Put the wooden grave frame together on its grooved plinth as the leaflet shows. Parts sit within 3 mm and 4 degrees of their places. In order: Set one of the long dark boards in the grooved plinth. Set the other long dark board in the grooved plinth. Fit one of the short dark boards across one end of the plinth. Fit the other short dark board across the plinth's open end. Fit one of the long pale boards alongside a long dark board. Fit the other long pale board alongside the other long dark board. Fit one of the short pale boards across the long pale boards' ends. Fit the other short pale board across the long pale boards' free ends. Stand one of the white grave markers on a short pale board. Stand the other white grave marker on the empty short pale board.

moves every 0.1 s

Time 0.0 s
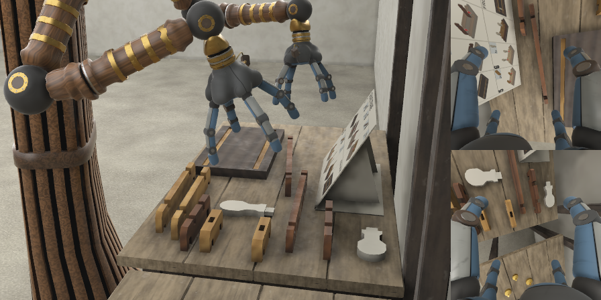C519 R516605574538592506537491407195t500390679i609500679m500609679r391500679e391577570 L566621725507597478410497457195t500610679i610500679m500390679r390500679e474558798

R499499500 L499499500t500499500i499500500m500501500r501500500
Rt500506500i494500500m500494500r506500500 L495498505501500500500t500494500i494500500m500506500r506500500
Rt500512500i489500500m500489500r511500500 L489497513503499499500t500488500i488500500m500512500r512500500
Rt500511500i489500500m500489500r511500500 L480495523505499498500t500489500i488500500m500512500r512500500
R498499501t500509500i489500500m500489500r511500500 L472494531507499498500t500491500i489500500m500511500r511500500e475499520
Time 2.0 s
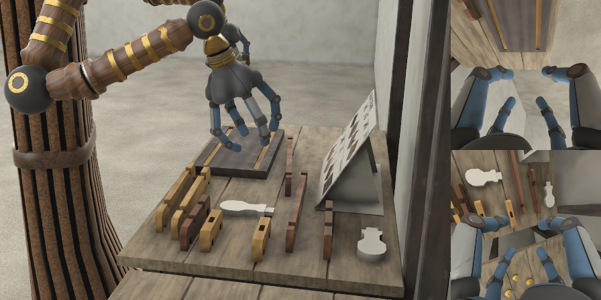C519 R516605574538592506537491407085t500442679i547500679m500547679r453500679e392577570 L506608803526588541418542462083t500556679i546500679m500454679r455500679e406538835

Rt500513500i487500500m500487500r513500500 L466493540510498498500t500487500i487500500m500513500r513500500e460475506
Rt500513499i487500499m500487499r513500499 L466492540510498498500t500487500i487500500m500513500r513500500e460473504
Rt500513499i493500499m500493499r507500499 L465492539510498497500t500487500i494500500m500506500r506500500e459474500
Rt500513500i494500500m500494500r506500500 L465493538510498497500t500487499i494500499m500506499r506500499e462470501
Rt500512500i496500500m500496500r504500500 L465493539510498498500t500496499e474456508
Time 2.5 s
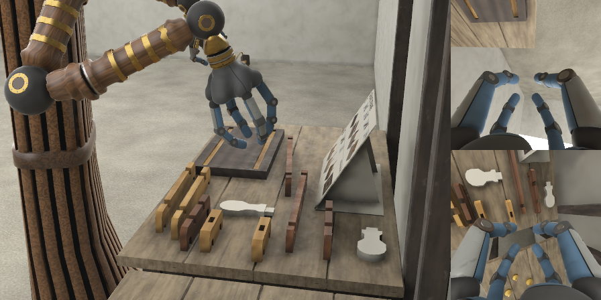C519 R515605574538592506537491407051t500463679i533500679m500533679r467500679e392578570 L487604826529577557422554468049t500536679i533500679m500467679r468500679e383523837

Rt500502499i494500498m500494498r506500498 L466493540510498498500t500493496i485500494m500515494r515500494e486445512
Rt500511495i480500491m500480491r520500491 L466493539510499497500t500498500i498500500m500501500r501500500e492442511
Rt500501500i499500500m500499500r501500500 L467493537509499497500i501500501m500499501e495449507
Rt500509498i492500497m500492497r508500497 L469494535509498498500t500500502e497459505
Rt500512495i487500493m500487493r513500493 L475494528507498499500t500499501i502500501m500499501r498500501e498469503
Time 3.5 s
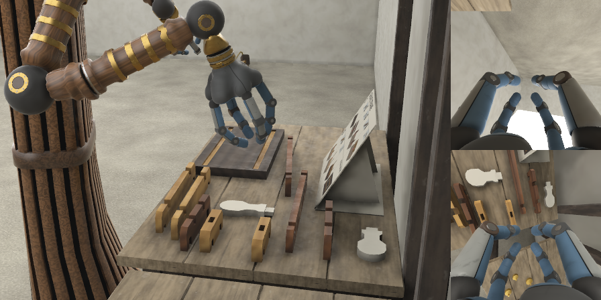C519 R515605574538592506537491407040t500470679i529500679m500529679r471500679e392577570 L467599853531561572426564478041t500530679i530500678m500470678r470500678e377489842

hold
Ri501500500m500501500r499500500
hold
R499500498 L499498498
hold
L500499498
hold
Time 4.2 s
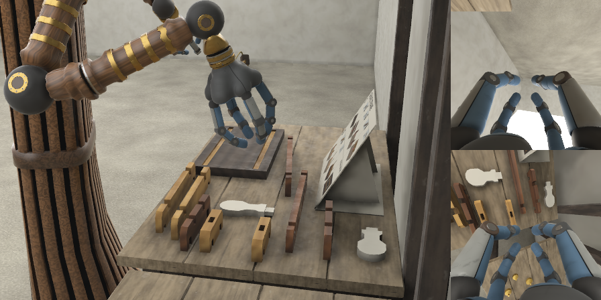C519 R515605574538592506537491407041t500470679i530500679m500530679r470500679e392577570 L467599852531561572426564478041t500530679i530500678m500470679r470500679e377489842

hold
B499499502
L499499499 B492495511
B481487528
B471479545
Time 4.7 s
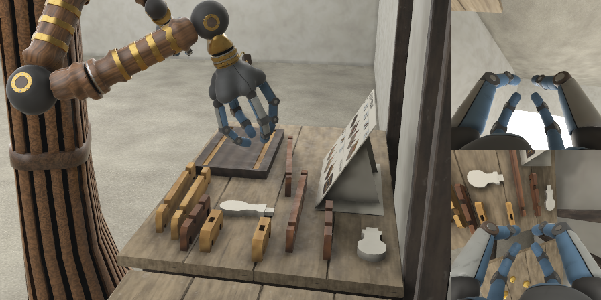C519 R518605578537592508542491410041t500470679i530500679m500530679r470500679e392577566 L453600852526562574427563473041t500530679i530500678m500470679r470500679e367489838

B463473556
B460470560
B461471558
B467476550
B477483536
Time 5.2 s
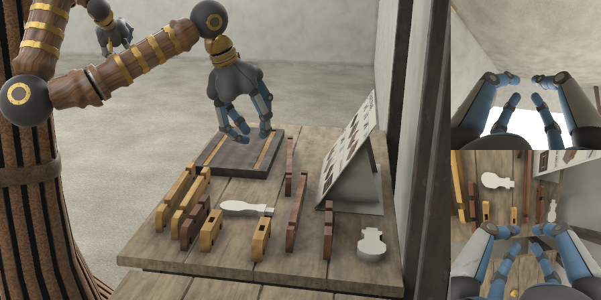C519 R516605583535592516560491420041t500470679i530500679m500530679r470500679e399577548 L395598838511561578435564459041t500530679i530500678m500470679r470500679e315489808

B490492518
hold
hold
hold
R497499498
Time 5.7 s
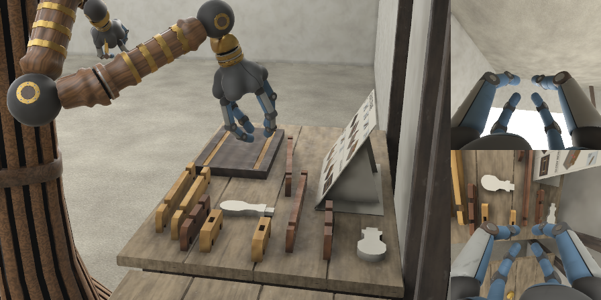C519 R518605586535592516561491422041t500470679i530500679m500530679r470500679e401577546 L393599839509562578436564458041t500530679i530500678m500470679r470500679e309489803

hold
L498497496501500500500
hold
L501500500
hold
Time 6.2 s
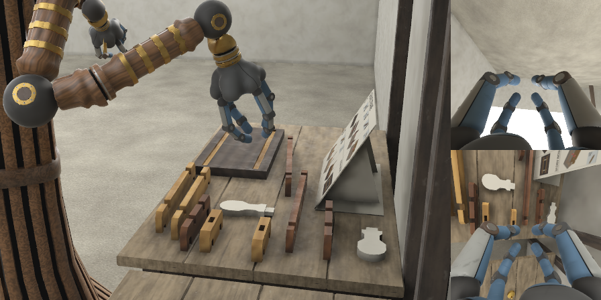C519 R517605585535592516561491422041t500470679i530500679m500530679r470500679e400577546 L392599838510561579436564458041t500530679i530500678m500470679r470500679e309489803

hold
R500503499e500503500 L500502499e500503500
R499510498e500510500 L499509498e500510500
R499518498e499517500 L499517498e500518500
R500523498e498520500 L500522499e500523500
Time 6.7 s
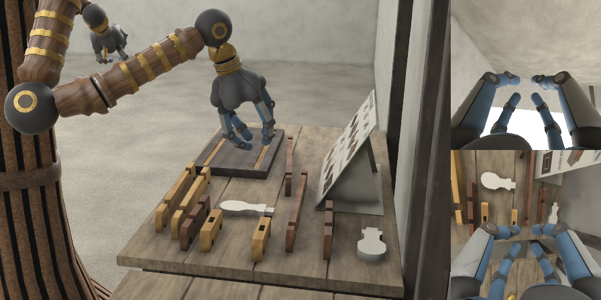C519 R517611585535592516561491422041t500470679i530500679m500530679r470500679e400581546 L393605838510561579436564458041t500530679i530500678m500470679r470500679e309494803

R500525499e498520500 L500524499e500525500
R500522499e499520500 L500522499e500522500
R500519499e500520500 L500518499e500519500
R500518499e500520500 L500517499e500518500
R499515499e502520500 L500513499e499515500
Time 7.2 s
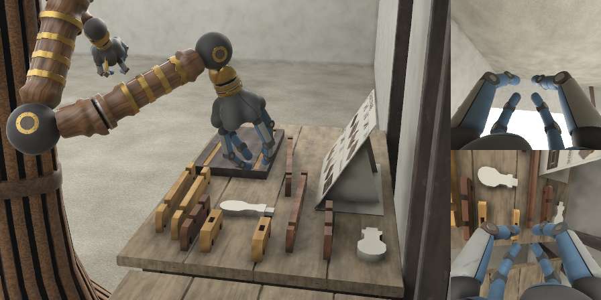C519 R517623585535592516561491422041t500470679i530500679m500530679r470500679e399593546 L393617838510561579436564458041t500530679i530500678m500470679r470500679e309506803

Re503514500 L500506499e499507500
R500501499
hold
hold
hold
R502503501501497498500
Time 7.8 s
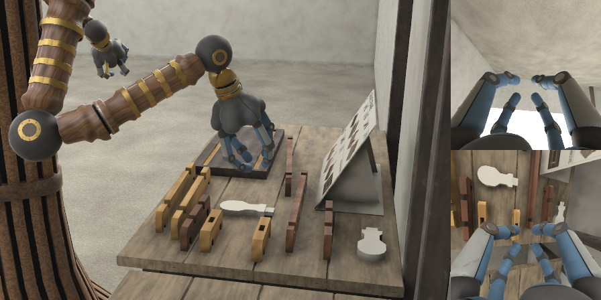C519 R517623585535592516561491422041t500470679i530500679m500530679r470500679e400596546 L393617838510561579436564458041t500530679i530500678m500470679r470500679e309508803

R505506504501493497500
R508510507502489495500
R510512509503486494500
R512513510503485493500e498493491
R513513512503484492500e500493490
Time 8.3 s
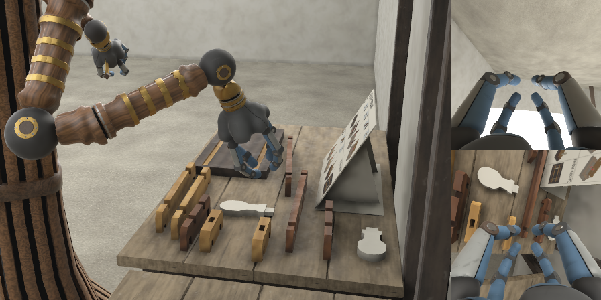C519 R523629590539588527576486436041t500470679i530500679m500530679r470500679e399594543 L393617838510561579436564458041t500530679i530500678m500470679r470500679e309508803

R512514512503483492500
R512514512503483492500
R513512513503484491500
R512512514503484492500
R512512514503483492500
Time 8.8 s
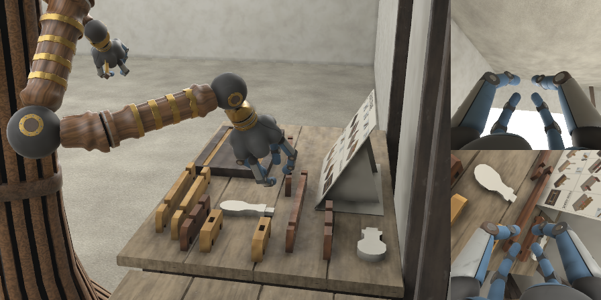C519 R530636598540581544590476462041t500470679i531500679m500530679r470500679e403592539 L393617838510561579436564458041t500530679i530500678m500470679r470500679e309508803

R513512513503483492500
R513512513504484492500
R513512514504484492500e519499494
R513512514503484492500
R512513514503484492500
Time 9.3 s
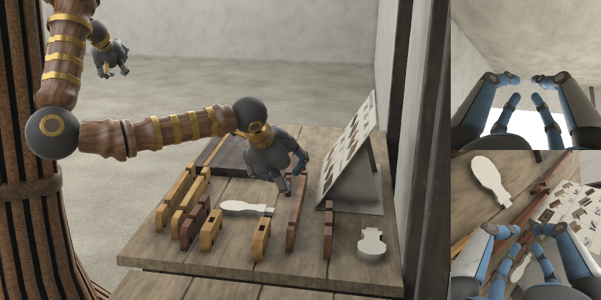C519 R538642607534572560593464491041t500470679i531500679m500530679r470500679e413592536 L393617838509561579436564458041t500530679i530500678m500470679r470500679e309508803

R512514514503484492500
R512514514503484492500 L499499499
R513515514503484492500
R513516513502484492500
R512515512502485493500
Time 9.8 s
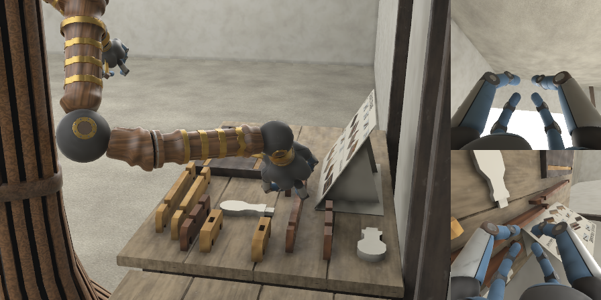C519 R545651615523564573585450517041t500470679i531500679m500530679r469500679e428594538 L393617838509561579436564458041t500530679i530500678m500470679r470500679e309508803

R510514511502488494500
R506514509501493496500
R503513507500496498500
R501507504
R499502501
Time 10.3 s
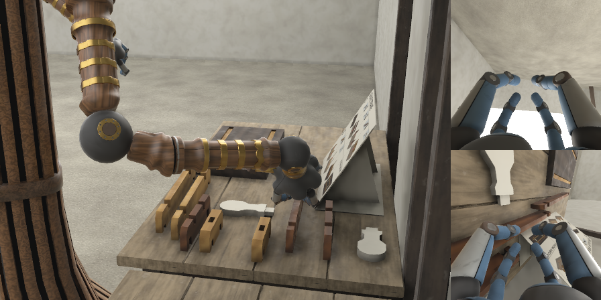C519 R548657620516562577579445528041t500470679i531500679m500530679r469500679e437595542 L393617838509561579435564458041t500530679i530500678m500470679r470500679e309508803

hold
hold
R500508503
R501517507
R501522510
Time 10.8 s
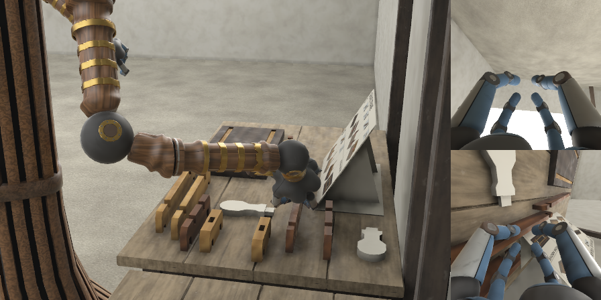C519 R548661622516562577579445528041t500470679i531500679m500530679r469500679e438597544 L393617838509561579436564458041t500530679i530500678m500470679r470500679e309508803

R501523510
R501520509e504504509
R501516507t500503500i497500500m500497500r503500500e504503507
R500509503t500509500i492500500m500492500r508500500e502502504
R500503501t500512500i488500500m500488500r512500500e500501502
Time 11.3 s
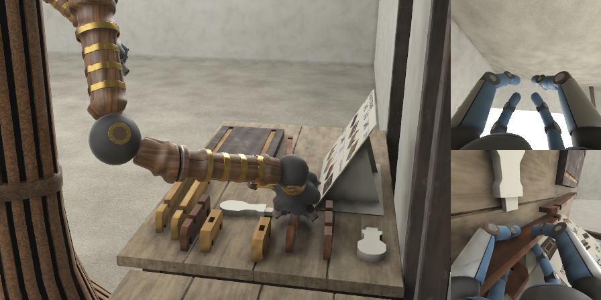C519 R549671627517562577579445527036t500473679i528500679m500528679r472500679e440599549 L393617838509561579435564458041t500530679i530500678m500470679r470500679e309508803

Rt500511500i488500500m500488500r512500500
Rt500501498i497500497m500497497r504500497
Rt500504494i493501493m502491492r509498492
Rt500509492i487502490m502485488r515497488
R499499499501500499500i488503492m503486491r514497491
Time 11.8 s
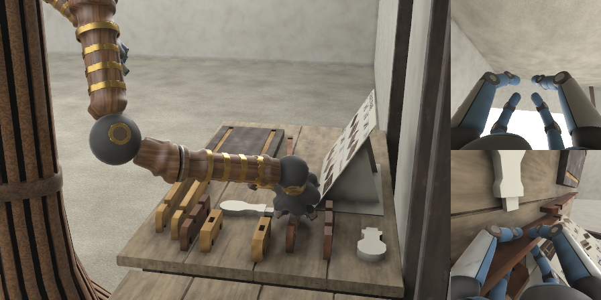C519 R549672627517562577579445528024t500478677i521497676m498521676r478502677e441599549 L393617838509561579435564458041t500530679i530500678m500470679r470500679e309508803

R499499499m503489494r512496493
R499494499t500510495i489505494m504489495r512494494
R500484499
R501473501t500510494i489506494m505489494r513493493
R501465505
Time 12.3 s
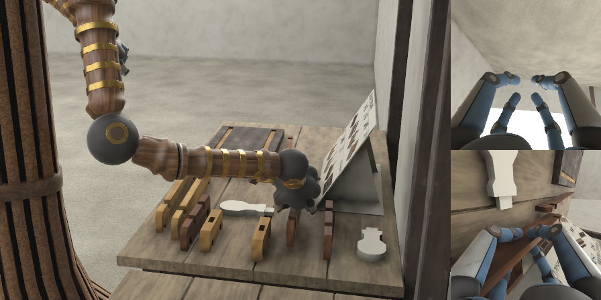C519 R550665627517561577578444527023t500478677i520497676m498520676r479502676e439599547 L393617838509561579436564458041t500530679i530500678m500470679r470500679e309508803

R499464514e502494491
R496468525i489507494m506489494r513492493
R491475537
R488483544r513491493
R486487548
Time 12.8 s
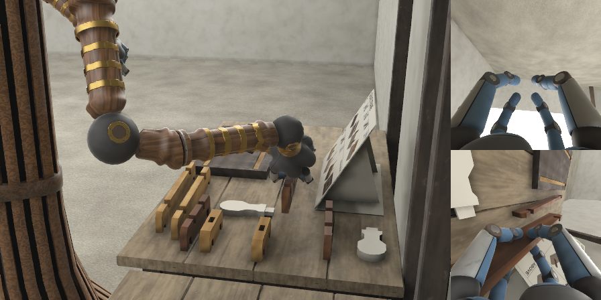C519 R547650644517562577578444527023t500478677i520497676m498520676r479502676e440598547 L393617838509561579435564458041t500530679i530500678m500470679r470500679e309508803

R485489549i489508494m507489494r513490493e502508516
R484491549e502508517
R482493547e501510520
R481494547t499511494i489509494m508489494r513489493e500511522
R481496547e500510524
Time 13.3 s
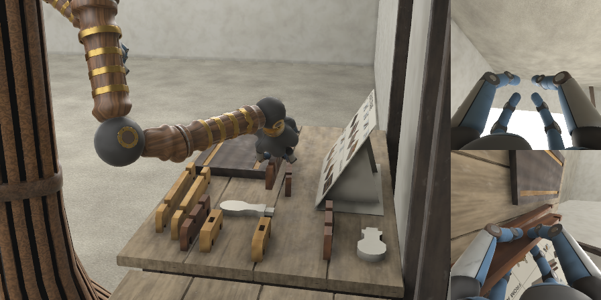C519 R540647669517562577578444527023t500478677i520497676m498520676r479502676e441604558 L393618838509561579436564458041t500530679i530500678m500470679r470500679e309508803

R479497547e499510526
R478498546t499511494m509489494r513488493e497510527
R477499546e496510528
R477501545500501500500e496510528
R477502545t499511494i489510494e495509529
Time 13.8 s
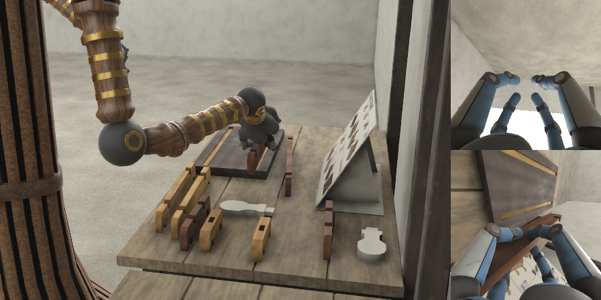C519 R529646696517561577578444527023t500478677i520498676m498520676r479501676e440609573 L393618838509561579436564458041t500530679i530500678m500470679r470500679e309508803

R475502545e494508531
R475502544e493507532
R475503544m510489494e492507532
R474503544e491506534
R475503544e490505535
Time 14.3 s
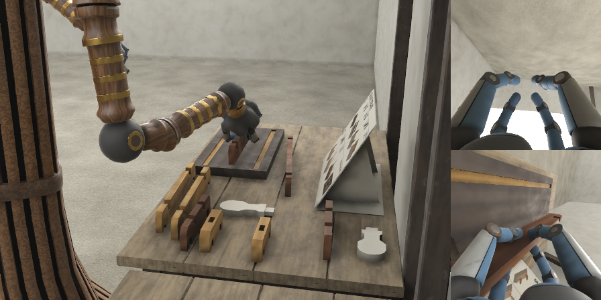C519 R515649725518562577578444527023t500478677i520498676m498520676r479501676e436613591 L393618838509561579436564458041t500530679i530500678m500470679r470500679e309508803

R474503544t499512493i489511493m511489494
R474503544
R475504544
R475506543t499511494m512489494
R475510540
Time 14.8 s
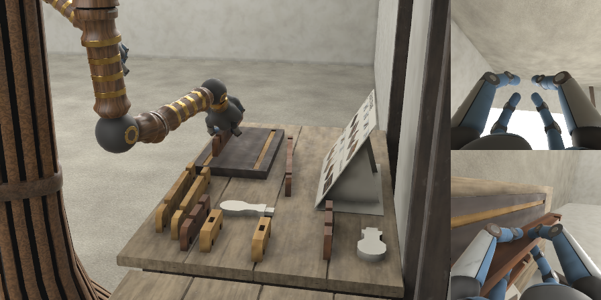C519 R502652751518562577578444527023t500478677i520498676m498521676r479502676e430614611 L393618838509561579436564458041t500530679i530500678m500470679r470500679e309508803

R477514534
R483517524t499511494i488512494
R491516511
R497512502
hold
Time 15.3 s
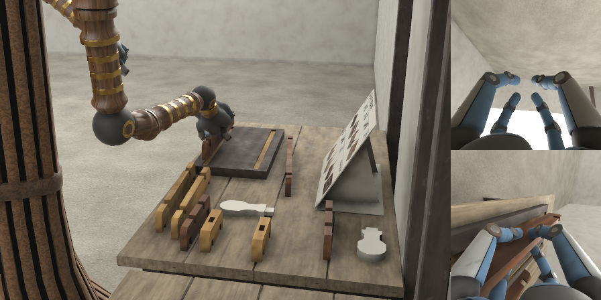C519 R495661763518562577578444527023t500478677i521498676m498521676r479502676e427613621 L393618838509561579436564458041t500530679i530500678m500470679r470500679e309508803

hold
hold
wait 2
Rt499511494i488512493
R499498498t499511494
R499497498t499511494
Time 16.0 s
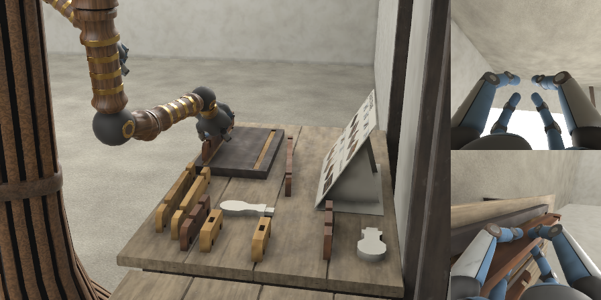C519 R495661763518562577578444527023t500478677i521498676m498521676r479502676e427613621 L393618838509561579436564458041t500530679i530500678m500470679r470500679e309508803

Rt499511494m512488493
Rt499511494
Rt499511494
Rt499511494
R499500498501500501500t499511493
R499502498t499511493
R500503498t499511494
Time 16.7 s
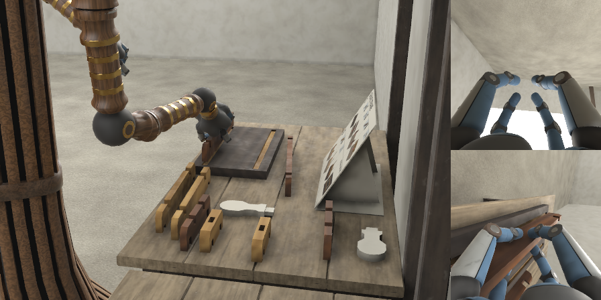C519 R495662763517561577579444526023t500478676i521498676m498521676r479502676e427613620 L393617838509561579436564458041t500530679i530500678m500470679r470500679e309508803

R499503498501500501500t499511494
R499503498t499512494
R500503498500500500500t499512493
R500503499t499512493
R499503499t498511493i489512493
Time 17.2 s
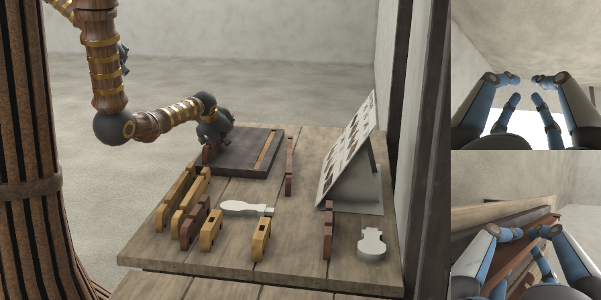C519 R495665763517561577579445526023t500478676i521498676m498521676r479502676e427613620 L393617838509561579436564458041t500530679i530500678m500470679r470500679e309508803

R499503499t498511494
R500503498t498511494
R500503498t498511494
R499503499t498511494
R499501499t498511494
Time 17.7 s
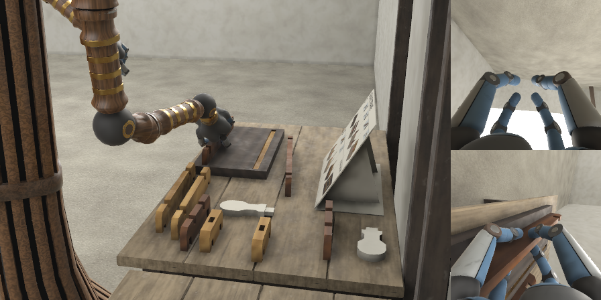C519 R495666763517561578579445526023t500478676i521498676m498521676r479502676e427613621 L393617838509561579436564458041t500530679i530500678m500470679r470500679e309508803

Rt498511494
Rt498511494
Rt498511494
Rt499509495i491504495m504491495r510496495
Rt500503499i497503499m503497499r503497499
Rt500499500i501500500m500501500r499500500
R500500498t500498500i502500500
Rt500498500i502500500m501502500r498499500
R500500499t500498500i502501500r498498500
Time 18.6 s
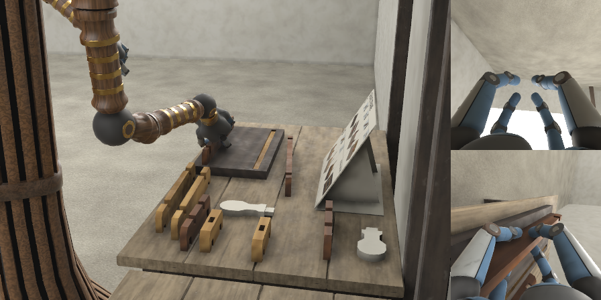C519 R495667763517561577579445526028t500476677i523498676m498523677r477503676e427613621 L393618838509561579436564458041t500530679i530500678m500470679r470500679e309508803

hold
Rm501501500
Ri501501500r499499500e495499505
hold
Rt500500499e492499507
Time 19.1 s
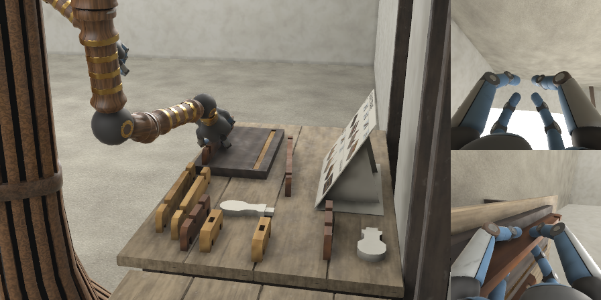C519 R495667763517561577579445526030t500474677i525499676m498524677r475502677e426613622 L393617838509561579436564458041t500530679i530500678m500470679r470500679e309508803

Re490499508
Ri499500500r501500500e490498508
Rt500501500e490498509
Re488498510
Re487497512
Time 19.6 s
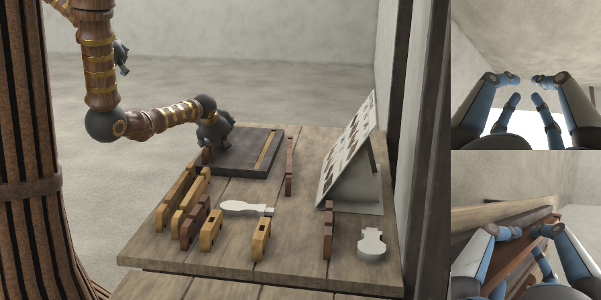C519 R495667763517561578579445526030t500475676i525499677m498524677r476502677e421612625 L393618838509561579436564458041t500530679i530500678m500470679r470500679e309508803

Re485496513
Re484495515
Re483495516
hold
Rr500500499
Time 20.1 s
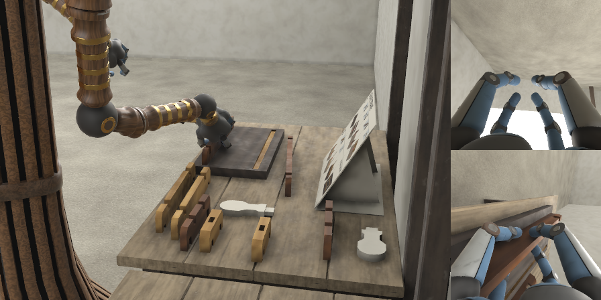C519 R495667763517561578579445526030t500475676i524498677m498525677r476502677e414611631 L393618838509561579436564458041t500530679i530500678m500470679r470500679e309508803

hold
hold
R499490494e515505483
R499481490e527509468
R501473484501502503500e529507466
R505467481501505507500e526504471
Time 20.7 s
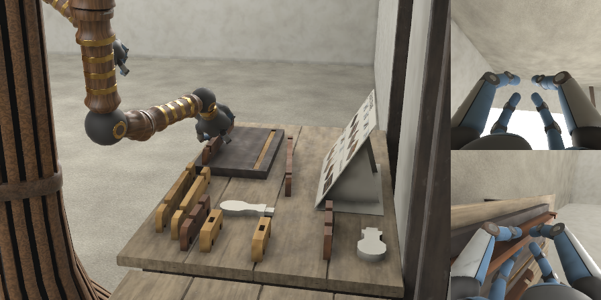C519 R495659759517561577581446525030t500475676i524498677m499525677r475502676e423613619 L393617838510561579436564458041t500530679i530500678m500470679r470500679e309508803

R512469481502507510500e518502483
R519475482502509513500t500499500i501500500m500501500r499500501e507501496
R524480483503510515500t500497501i503501501m501503501r497499502e502500504
R529483481503510515500t500496502i504501502m501504502r496499503e500499508
R532485479502510515500i504501502m501504502e499498513
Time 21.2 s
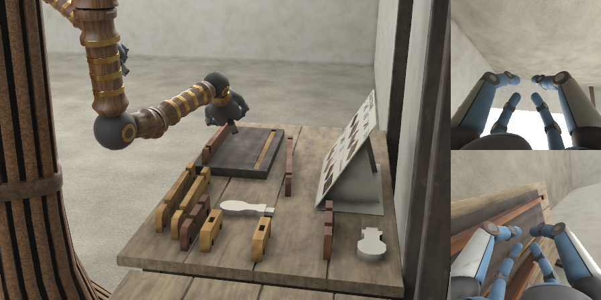C519 R506646749516562577594467507034t500473677i526499677m499527677r473501678e429614615 L393618839509561579436564458041t500530679i530500678m500470679r470500679e309508803

R534486479502510514500t500498501i503501501r497499501e498498519
R534488478502511514500e497497522
R534490477502511515500m500501500
R533493476502511515500
R532495474502511514500
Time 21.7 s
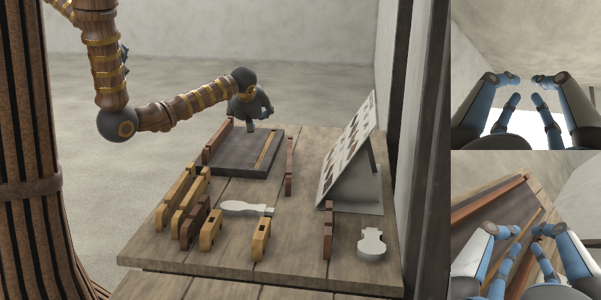C519 R524641737513562577599496486039t500471678i529500678m500529679r470500679e429612626 L393617838509561579436564458041t500530679i530500678m500470679r470500679e309508803

R530497473502511514500i501500500
R528499472502511515500e505494523
R527502471502510515500e506494522
R525504470502510514500e509494518
R524506470502511514500
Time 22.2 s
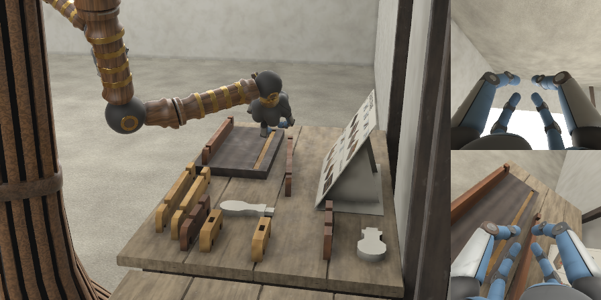C519 R540641721511562578591524467039t500471678i530500678m500529679r470500679e433609636 L393617838509561579436564458041t500530679i530500678m500470679r470500679e309508803

R523508471502511514500
R522512473501511514500
R519515477501511515500
R514521482501510514500
R510525487501509512500
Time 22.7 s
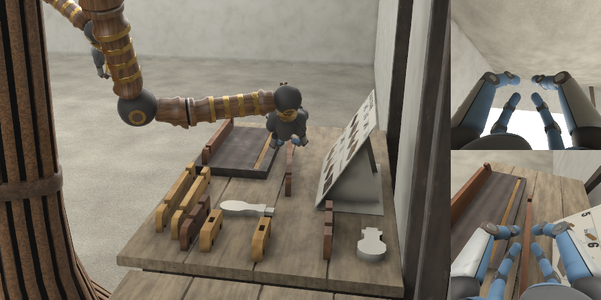C519 R550648708510561578574548453039t500471678i530500678m500529679r470500679e440606642 L393617838510561579436564458041t500530679i530500678m500470679r470500679e309508803

R506523495501506508500
R503518500500503504500
R501510501500502501500
Re499498504
hold
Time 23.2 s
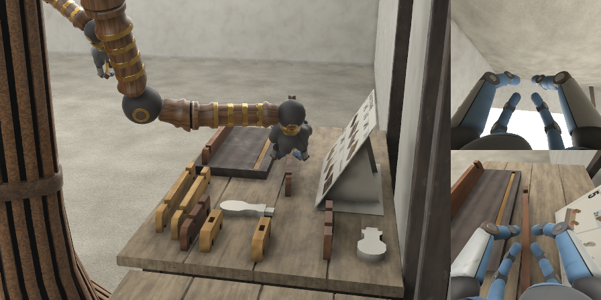C519 R553658707510561579565556448039t500471678i530500678m500529679r470500679e442605644 L393617838509561579436564458041t500530679i530500678m500470679r470500679e309508803

hold
R500507503
R500516508
R500520511
R500521510
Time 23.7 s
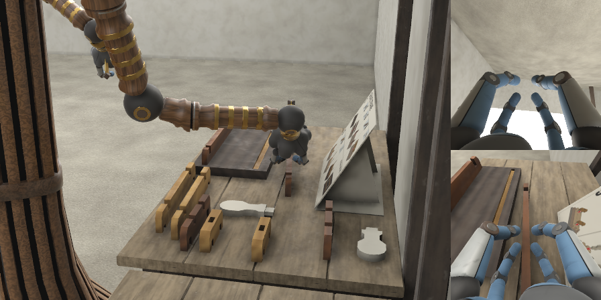C519 R553664711510561579565556448039t500471678i530500678m500529679r470500679e444604646 L393617838509561579436564458041t500530679i530500678m500470679r470500679e309508803

R500519508
R500515506t500501500i498500500m500498500r502500500
R500509503t500507500i493500500m500492500r508500500
R500503500t500511500i489500500m500489500r512500500
Rt500511500i489500500m500489500r511500500
